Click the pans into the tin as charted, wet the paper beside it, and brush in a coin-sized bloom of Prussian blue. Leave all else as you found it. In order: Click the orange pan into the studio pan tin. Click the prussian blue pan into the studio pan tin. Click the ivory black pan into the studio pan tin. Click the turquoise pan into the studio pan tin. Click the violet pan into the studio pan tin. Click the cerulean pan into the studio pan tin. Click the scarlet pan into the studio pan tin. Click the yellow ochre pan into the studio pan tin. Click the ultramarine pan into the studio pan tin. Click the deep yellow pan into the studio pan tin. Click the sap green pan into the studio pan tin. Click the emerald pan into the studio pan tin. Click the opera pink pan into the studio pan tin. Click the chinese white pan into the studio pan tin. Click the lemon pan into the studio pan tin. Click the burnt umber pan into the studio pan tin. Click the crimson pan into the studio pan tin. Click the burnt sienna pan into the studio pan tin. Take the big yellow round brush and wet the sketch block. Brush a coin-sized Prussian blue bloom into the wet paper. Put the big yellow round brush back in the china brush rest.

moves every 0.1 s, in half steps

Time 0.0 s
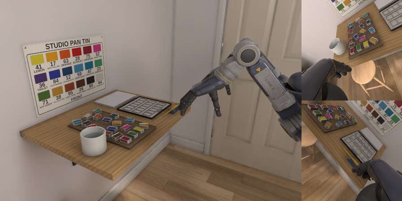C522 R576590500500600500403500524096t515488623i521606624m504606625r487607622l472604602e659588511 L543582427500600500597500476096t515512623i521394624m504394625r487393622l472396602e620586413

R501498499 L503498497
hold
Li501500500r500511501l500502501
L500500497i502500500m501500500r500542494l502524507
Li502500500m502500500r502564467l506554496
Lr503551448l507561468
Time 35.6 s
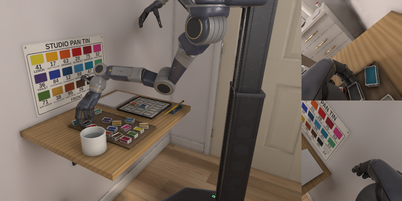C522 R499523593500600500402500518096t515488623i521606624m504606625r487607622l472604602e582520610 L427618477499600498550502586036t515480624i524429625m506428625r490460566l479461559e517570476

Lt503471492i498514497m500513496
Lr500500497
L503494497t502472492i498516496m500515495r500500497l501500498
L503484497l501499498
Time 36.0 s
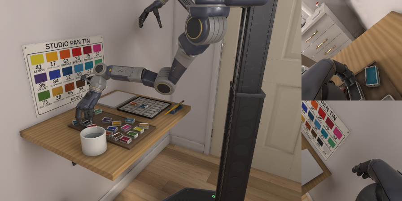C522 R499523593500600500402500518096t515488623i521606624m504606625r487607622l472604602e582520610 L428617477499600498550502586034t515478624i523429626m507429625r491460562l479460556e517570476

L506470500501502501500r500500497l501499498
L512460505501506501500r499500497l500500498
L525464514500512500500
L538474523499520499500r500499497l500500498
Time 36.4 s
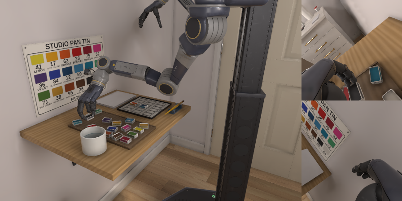C522 R499523593500600500402500518096t515488623i521606624m504606625r487607622l472604602e582520610 L431610480499600499556502583034t514479624i523429625m507429625r490460559l479460554e520571477

L553484531500528500500e553522494
L565490539500534500500
L571494544500536500500m499513496r499499499l500499499
L571498544500538500500
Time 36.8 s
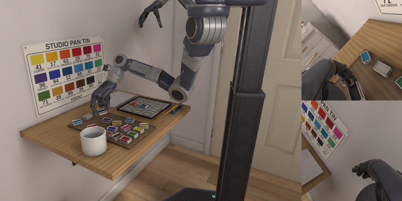C522 R499523593500600500402500518096t515488623i521606624m504606625r487607622l472604602e582520610 L443608487498600499573502568034t514479624i523429625m507429625r490459557l479460552e533577473

L571498544500538500500
L571498544501538499500r500499499l500499499
L571500544501538499500
L571500544500538500500
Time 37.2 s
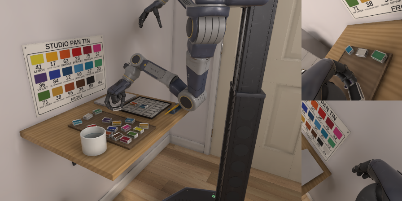C522 R499523593500600500402500518096t515488623i521606624m504606625r487607622l472604602e582520610 L460608499498600499591503541034t514478624i523429625m506429625r490458556l478458551e542583463

L571498544500538500500
L571498544500538497500
L572500542500538497500
L571500544501538499500
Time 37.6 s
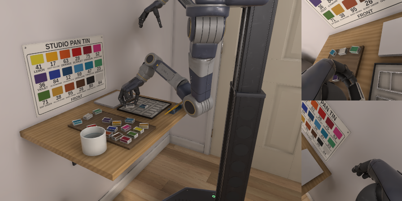C522 R499523593500600500402500518096t515488623i521606624m504606625r487607622l472604602e581520610 L474608508498600499599502516034t514478624i523429625m506429625r490458556l478458551e547586454

L571500544501538499500
L571500544500536500500
L571500544500538500500
L572500545501538499500
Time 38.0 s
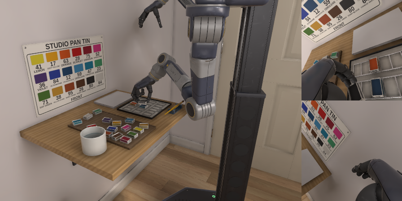C522 R499523593500600500402500518096t515488623i521606624m504606625r487607622l472604602e581520610 L491608519498600500599502484034t514478624i523429625m506429625r490458556l478458551e548587448

L571500544501538499500
L571502544500538500500
L566506540500536500500
L557508535501530499500
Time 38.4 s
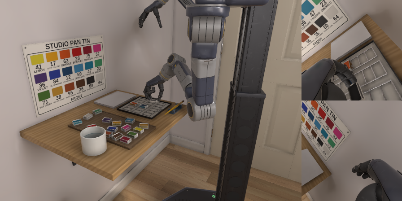C522 R499523593500600500402500518096t515488623i521606624m504606625r487607622l472604602e581520610 L506609529498600500591502458034t514478624i523429625m506429625r490458556l478458551e548588446

L544512526501522499500e491502495
L529520515500516500500e488502492
L515520508500508500500
hold
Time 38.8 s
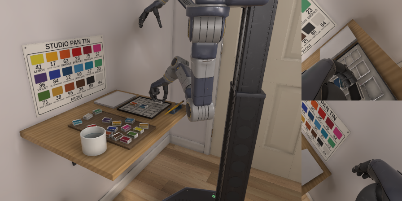C522 R499523593500600500402500518096t515488623i521606624m504606625r487607622l472604602e581520610 L511613533499600500586501449034t514478624i523429625m506429625r490458556l478458551e546588445

hold
hold
L500510500501502501500
L497520500
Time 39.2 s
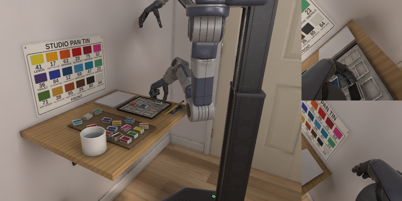C522 R499523593500600500402500518096t515488623i521606624m504606625r487607622l472604602e581520610 L511614533498600501586502448034t514478624i523429625m506429625r490458556l478458551e546588444

L499520499
L501514499
L503512497
L503512497
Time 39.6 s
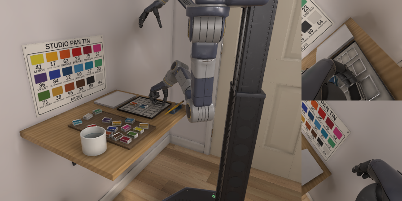C522 R499523593500600500402500518096t515488623i521606624m504606625r487607622l472604602e581520610 L511618533498600501585502448034t514478624i523429625m506429625r490458556l478458551e546588443

L501514499
L501516499
L500520497
L500522497
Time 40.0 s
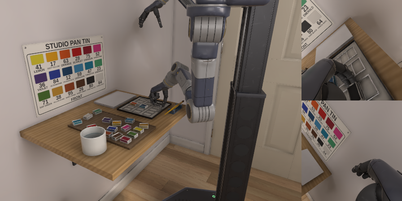C522 R500522592500600500402500518096t515488623i521606624m504606625r487607622l472604602e581520610 L511619533498600502585503448034t514479624i523430625m506430625r490458556l478458551e546588443

L500522497499500499500
hold
hold
L501512496t502485497i500507499m500506499
L502502494t500499500i500500501m500500501
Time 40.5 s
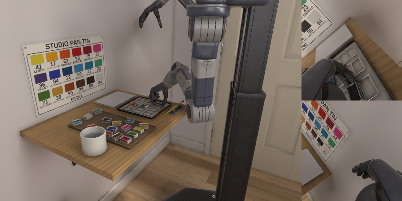C522 R500523593500600500402500518096t515488623i521606624m504606625r487607622l472604602e581520610 L511619533498600502585503448035t514479624i523430625m506429625r490458556l478458551e546588443

L503500497t500502500i500499500m500499500
L503498497t500503500i500498500m500498500
L503494497t500503500i500497499m500497499
L503490497t500503500i500497500m500497500
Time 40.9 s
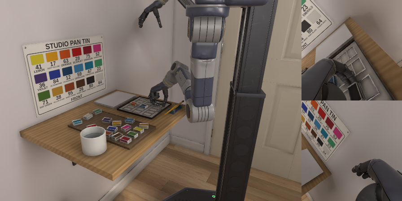C522 R499523593500600500402500518096t515488623i521606624m504606625r487607622l472604602e581520610 L511618533498600501585502448041t514483624i523427625m506426625r490458556l478458551e546588443

L503480497
L500470497t501501500i500498500r500502503l500500502
L491464492500496500500t501499500m500499500r500502506l501502505
L479464487500492500500m500499500r500502506l500502503
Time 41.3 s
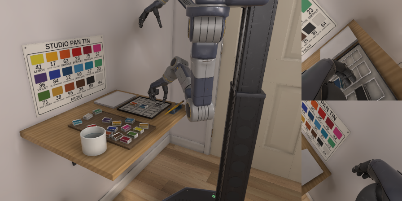C522 R499523593500600500402500518096t515488623i521606624m504606625r487607622l472604602e581520610 L510612532498600501586502450044t514484624i523424625m506425625r490460560l478459554e546588444

L463472478500488500500t501499500i500499500r500500503l501502505
L447482469500482500500m500499500r500500502l500500503
L429488459500474500500r500500502
L418492451500470500500r500500502l500500502
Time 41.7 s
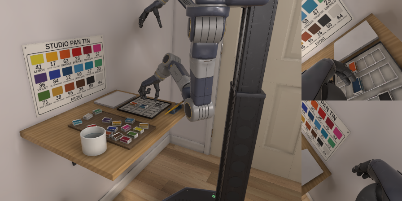C522 R499523593500600500402500518096t515488623i521606624m504606625r487607622l472604602e581520610 L496608525499600501593502464045t515483624i523424625m506424625r490460563l478460558e546588446

L413496450500470500500r500500502
L413498450500470500500r500500502
L413500450499470501500r500500502
L413500450499470501500l501501501
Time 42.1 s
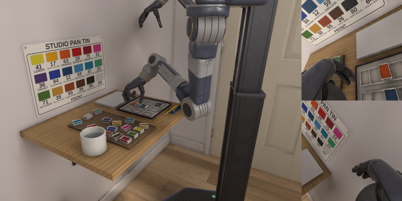C522 R499523593500600500402500518096t515488623i521606624m504606625r487607622l472604602e581520610 L477608514499600500599501486045t515483624i523424625m506424625r490460566l478460559e544588449

L415498451501468501500e492494533
L415498451501468501500e490492539
L416498450499470501500
L415498449499470501500
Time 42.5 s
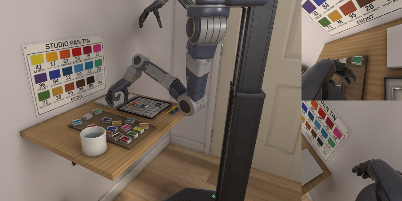C522 R499523593500600500402500518096t515488623i521606624m504606625r487607622l472604602e581520610 L458608504499600500600501510045t515483624i523424625m506424625r490460566l479461560e541586457

L413500450500470503500
L413500450500470503500
L413500450500468500500
L415498451500468500500
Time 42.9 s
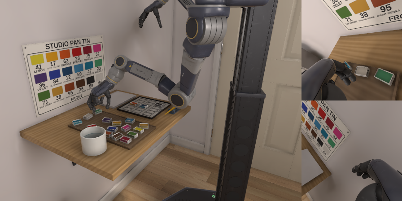C522 R499523593500600500402500518096t515488623i521606624m504606625r487607622l472604602e581520610 L438608493499600499594501533045t515483624i523424625m506424625r490460566l479461560e532581466

L413500450500470503500
L416502450500470503500
L426502456500474503500
L440504465499478501500
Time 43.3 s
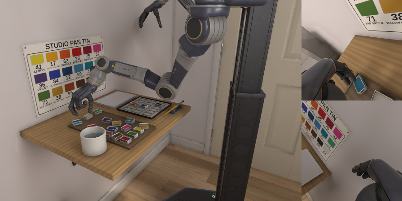C522 R499523593500600500402500518096t515488623i521606624m504606625r487607622l472604602e582520610 L420609483499600499585502552045t515483624i523424625m506424625r490460566l479461560e519574472

L457510476499486501500
L475512483501492501500
L491508492501496501500
L498502496
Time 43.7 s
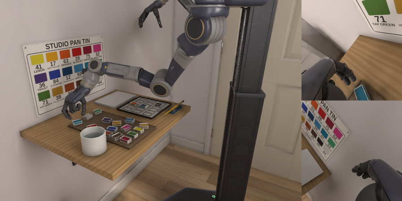C522 R499523593500600500402500518096t515488623i521606624m504606625r487607622l472604602e582520610 L415611481499600499582501557045t515483624i523424625m506424625r490460566l479461560e513571472

hold
hold
L501514499
L503528497
L503528497
